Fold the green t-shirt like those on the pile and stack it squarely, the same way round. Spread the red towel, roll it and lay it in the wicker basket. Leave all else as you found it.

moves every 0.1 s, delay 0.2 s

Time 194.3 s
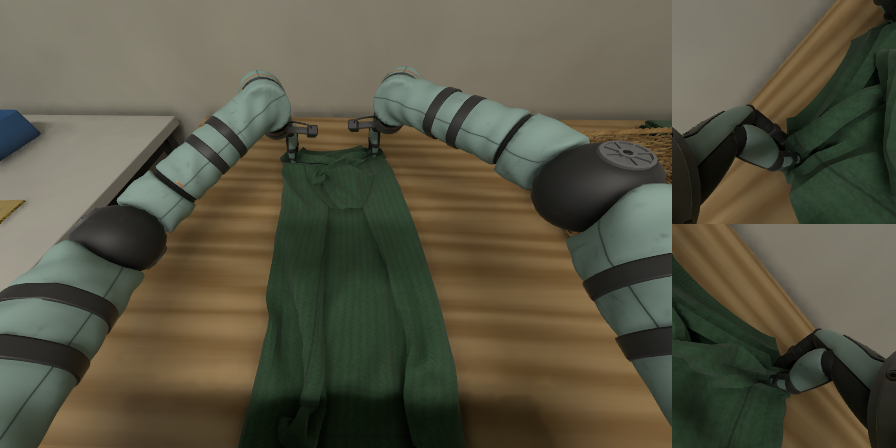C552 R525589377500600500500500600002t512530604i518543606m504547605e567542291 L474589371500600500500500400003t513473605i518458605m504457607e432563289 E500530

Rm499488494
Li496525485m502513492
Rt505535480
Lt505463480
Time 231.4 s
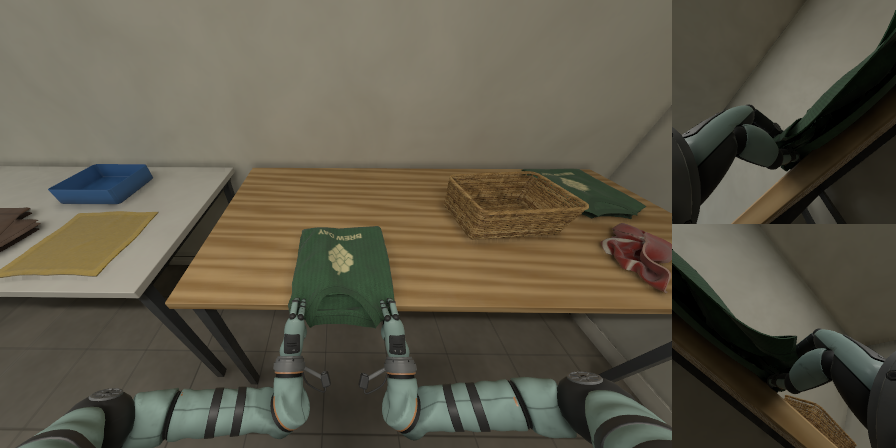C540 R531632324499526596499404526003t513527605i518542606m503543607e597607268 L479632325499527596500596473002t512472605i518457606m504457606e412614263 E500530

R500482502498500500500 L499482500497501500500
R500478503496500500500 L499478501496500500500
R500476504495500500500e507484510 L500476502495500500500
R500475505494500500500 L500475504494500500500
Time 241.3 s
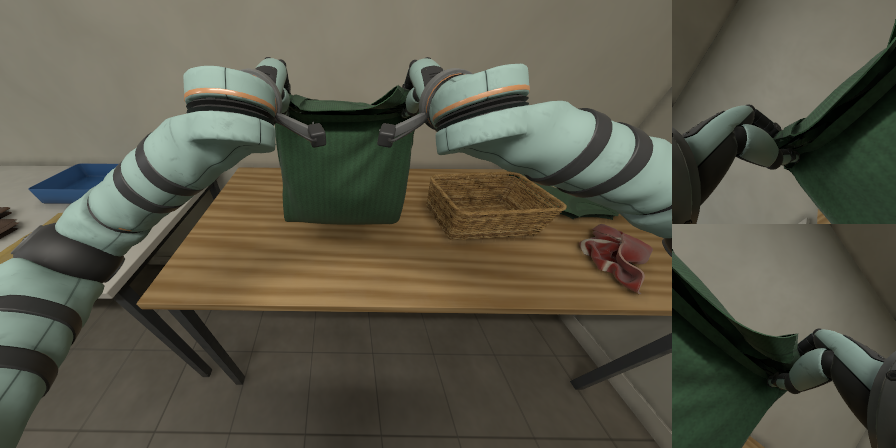C540 R531526356499562578499422562002t513527606i518541605m503542607e601540288 L479526356499562579501579438002t512472605i518458606m504458606e418557296 E500530

B500438500
B501436500
B501433500
B501431501
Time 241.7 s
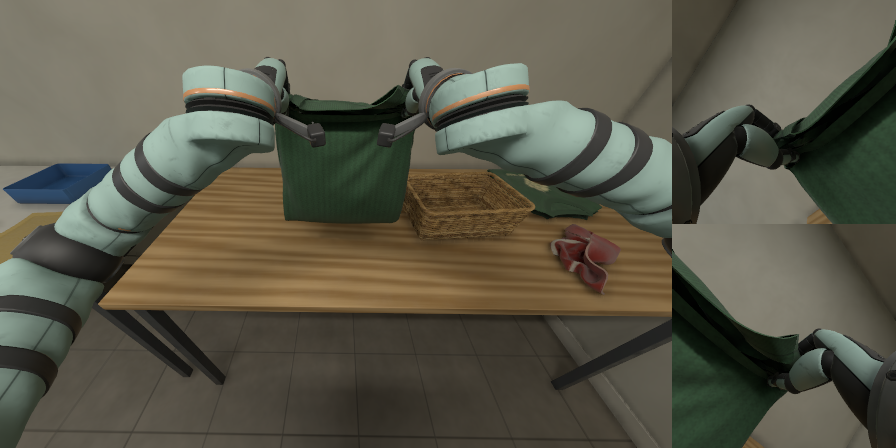C540 R531526356499562578499422562002t513527606i518541605m503542607e601540288 L479526356499562579501579438002t512472605i518458606m504458606e417557296 E500530

B501429501
R501498498 B501429500
B501430500
B501430500
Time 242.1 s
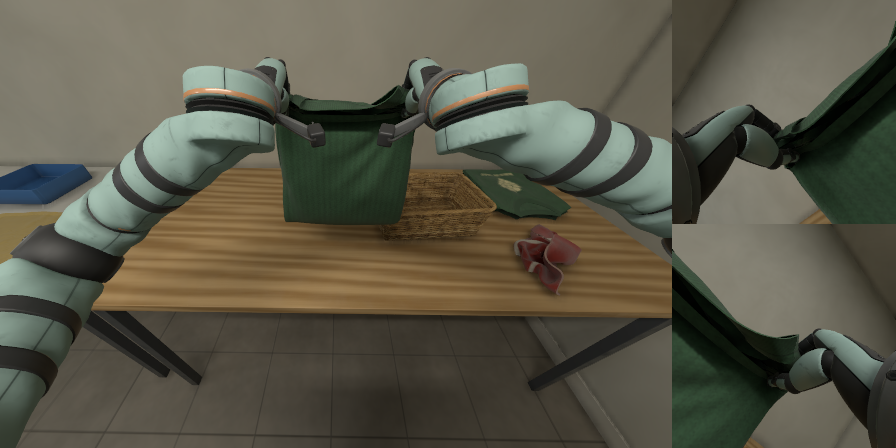C540 R531526356499562578499422562002t513527606i518541605m503542607e601540288 L479526356499562579501579438002t512472605i518458606m504458606e417557296 E500530

B501431500
B501434500
B501438500
B501441500
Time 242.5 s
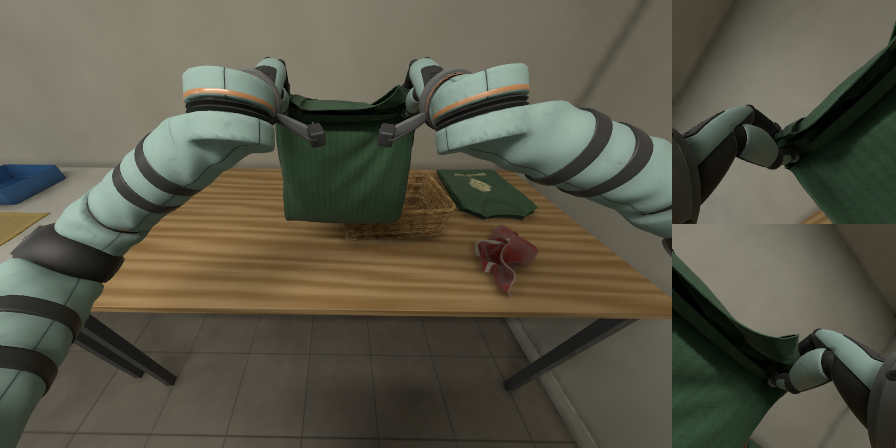C540 R531526356499562578499422562002t513527606i518541605m503542607e600540288 L479526356499562579501579438002t512472605i518458606m504458606e417557296 E500530

B501445500
B501449500
B501455500
B500460500
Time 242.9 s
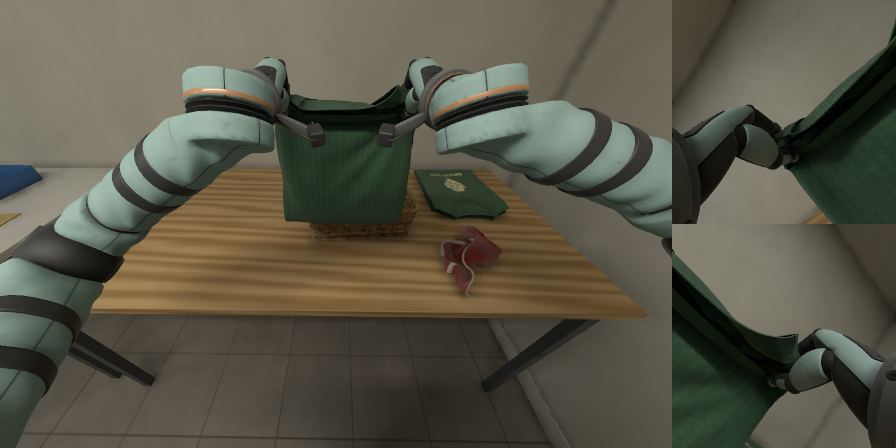C540 R531526356499562578499422562002t513527606i518541605m503542607e600540288 L479526356499562579501579438002t512472605i518458606m504458606e416557296 E500530

B500467500
B500473500
B501480500
B500486501
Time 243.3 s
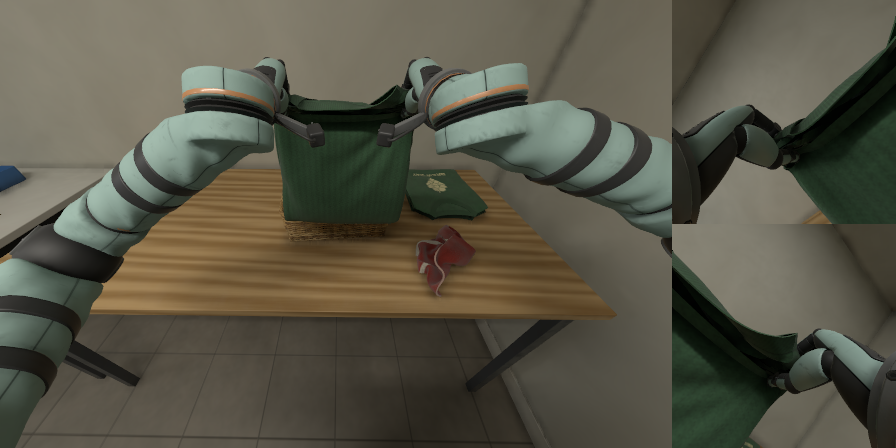C540 R531526356499562578499422562002t513527606i518541605m503542607e599540288 L479526356499562579501579438002t512472605i518458606m504458606e415557296 E500530

B500493500
hold
hold
hold
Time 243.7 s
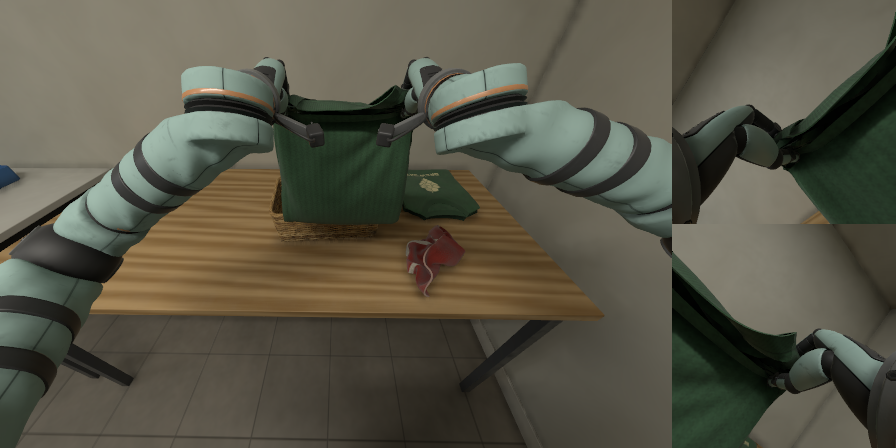C540 R531526356499562578499422562002t513527606i518541605m503542607e599540288 L478526356499562579501579438002t512472605i518458606m504458606e416557296 E500530

hold
hold
hold
hold
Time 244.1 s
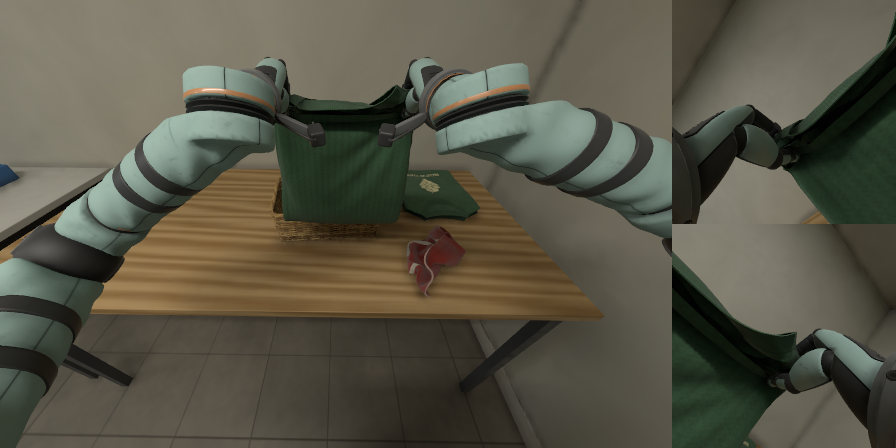C540 R531526356499562578499422562002t513527606i518541605m503542607e601540288 L479526356499562579501579438002t512472605i518458606m504458606e417557296 E500530

hold
hold
hold
hold
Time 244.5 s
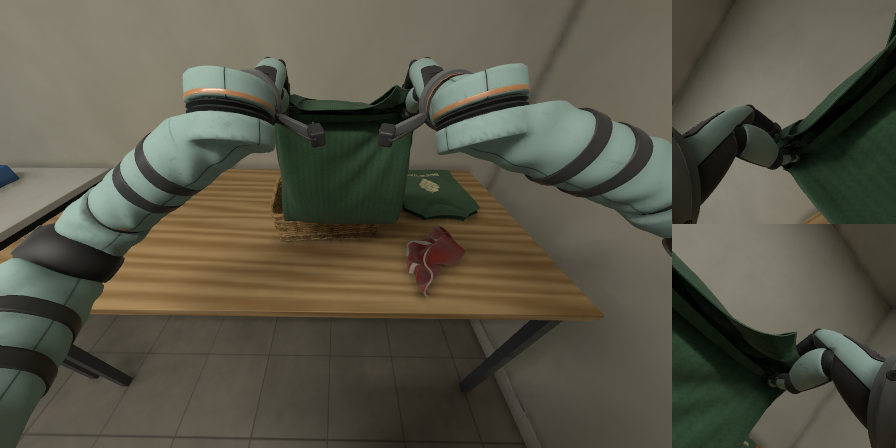C540 R531526356499562578499422562002t513527606i518541605m503542607e601540288 L479526356499562579501579438002t512472605i518458606m504458606e417557296 E500530

R501498502 L501498501
R502498506501500500500 L502498506501500500500
R503498512502500500500 L503498512502500500500
R505498518503500500500 L505498518502500500500
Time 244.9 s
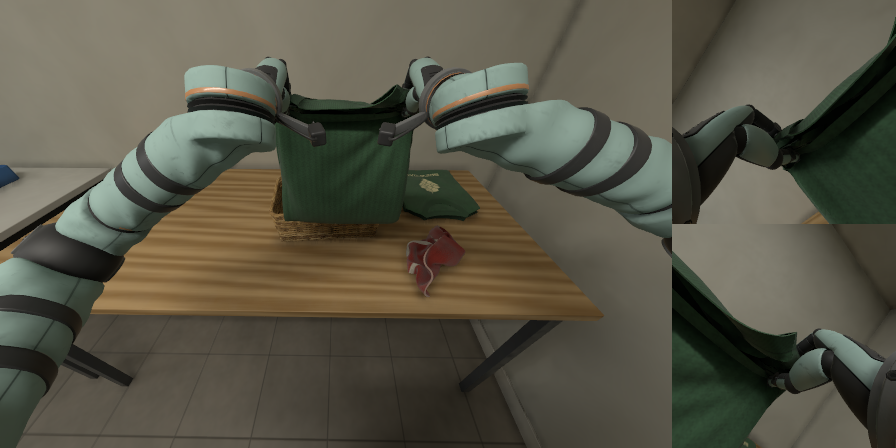C540 R531526357499562579499421562002t513527606i518541605m503542607e601540288 L479526357499561579501579439002t512472605i518458606m504458606e417557296 E500530

R506499524503500500500 L506498524503500500500
R507498526503500500500 L507498526504500500500
R508498527504500500500 L507498527504500500500
R508498527504500500500e495502503 L507498527504500500500e510492503
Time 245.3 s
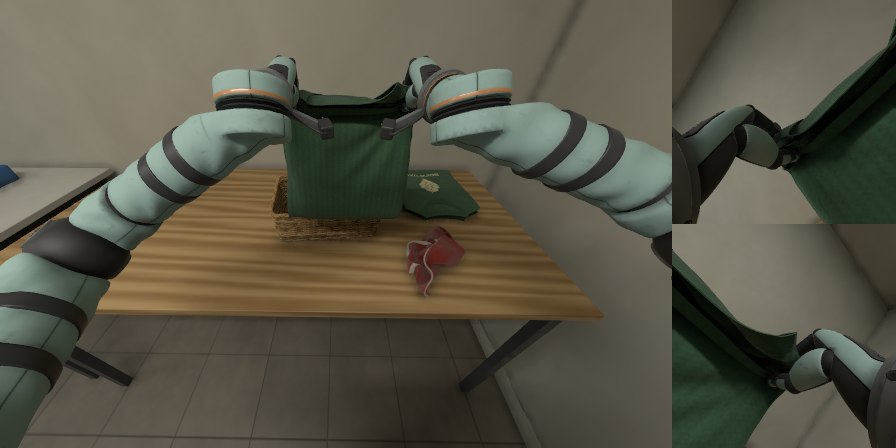C540 R533526367499559581499419559002t513527606i518541605m503542607e600542289 L482526366499559581501581441002t512472605i518458606m504458606e419556297 E500530

R507497527504500500500 L507497527504500500500
R507497527504500500500 L507497526504501500500
R507498527504499500500 L507498526504501500500
R507497527504499500500 L507498527503500500500
